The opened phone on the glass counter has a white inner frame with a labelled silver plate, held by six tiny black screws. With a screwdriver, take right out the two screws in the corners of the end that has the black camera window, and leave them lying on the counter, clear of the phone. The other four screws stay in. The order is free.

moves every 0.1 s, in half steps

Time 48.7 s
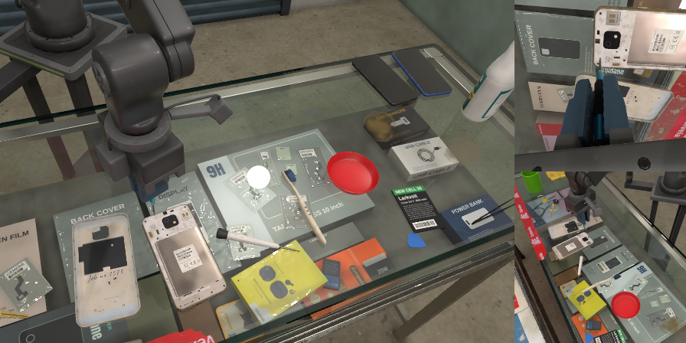C552 R476613326500600500558500419010

R489500495500614500500
R489500495500614500500
R491498497500614500500
R492500496500616500500
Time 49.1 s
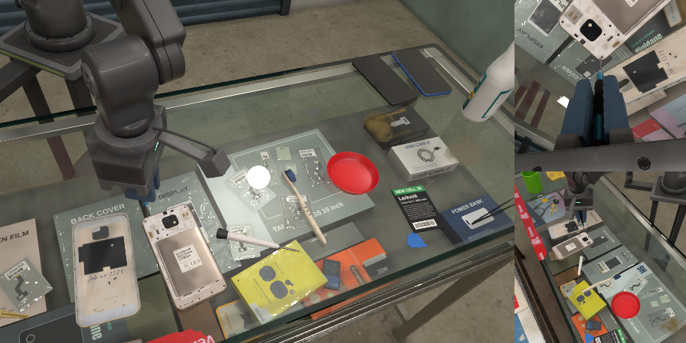C552 R474613325500600500478500403010

R492502496500608500500
R493506497500568500500
R497510499
R500508500500504500500
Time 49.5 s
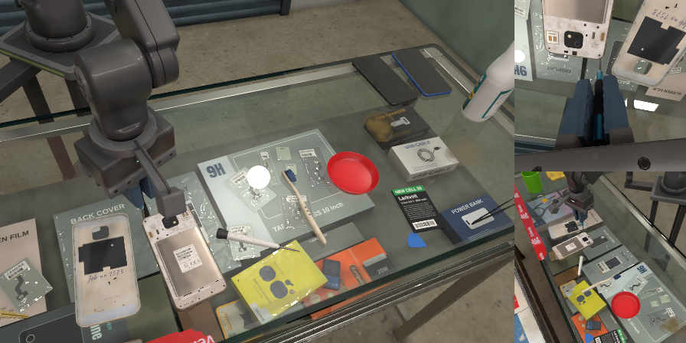C552 R473614325500600500432500426010

hold
hold
R501502502
R502504503
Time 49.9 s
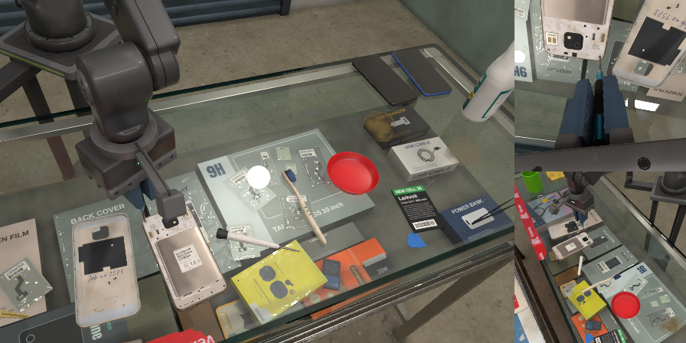C552 R473615325500600500432500427010

R501504502
R500506500
R500508500
R500508500500492500500
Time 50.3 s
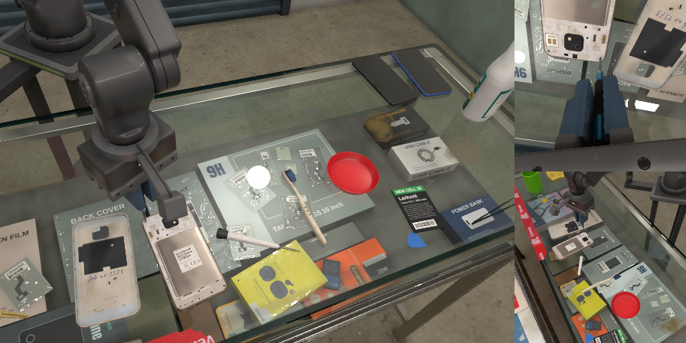C552 R473616325500600500433500426010

R501508502500450500500
R501508502500406500500
R501508502500384500500
R501508502500378500500
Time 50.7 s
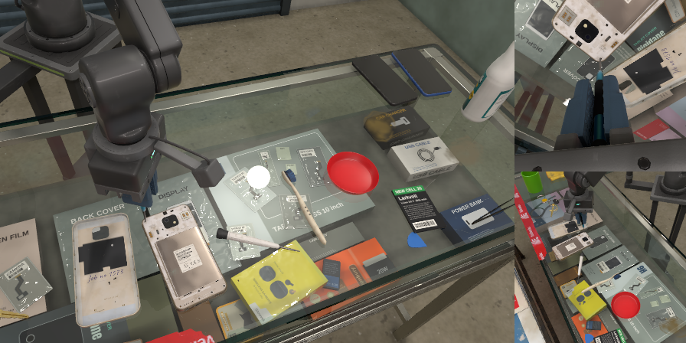C552 R473616325500600500493500400010

R501508502500376500500
R499508503500376500500
R499508503500378500500
R498508501500378500500
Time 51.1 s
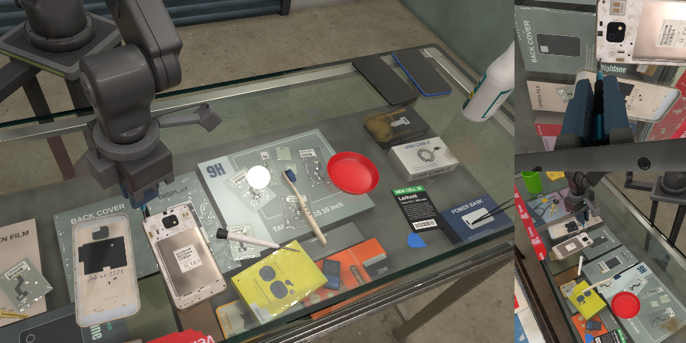C552 R473616325500600500574500433010

R498508501500378500500
R498508501499378498500
R498508501499376498500
R500508500500376500500
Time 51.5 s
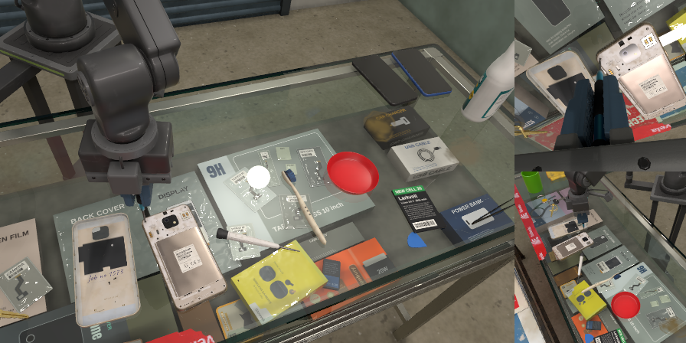C552 R473616326500600500599500517010

R500508500500378500500
R500508500500378500500
R500508500499378498500
R500508500499378498500
